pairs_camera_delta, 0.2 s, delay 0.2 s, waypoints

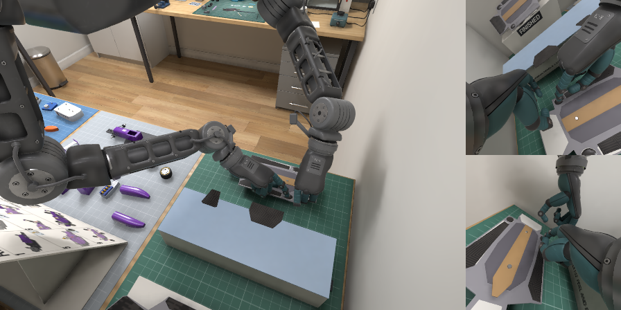R 87 106 703, 23 73 64, 86 16 -49, 0, tips 33 78 95, 29 109 122, 6 40 64, -10 38 58. L 178 101 659, 7 59 80, 38 -76 53, 17, tips 17 -25 107, 17 -69 108, 7 -44 74, -10 -40 66. Base. Camera 1470, -2 -67 -74

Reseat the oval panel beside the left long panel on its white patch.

R: position x=-31 y=-28 z=-2 rotation rx=+0.0 ry=-0.5 rz=+0.4 thumb thumb_x=+0 thumb_y=+0 thumb_z=+0 index index_x=-1 index_y=-2 index_z=+1 middle middle_x=+0 middle_y=+0 middle_z=+0 ring ring_x=+0 ring_y=+0 ring_z=+0 | L: position x=-1 y=+0 z=+1 thumb thumb_x=+0 thumb_y=+0 thumb_z=+1 index index_x=+0 index_y=+0 index_z=+0 middle middle_x=+0 middle_y=+0 middle_z=+0 ring ring_x=+0 ring_y=+0 ring_z=+0 | base forward=+0 left=+0 turn_left=+0.0
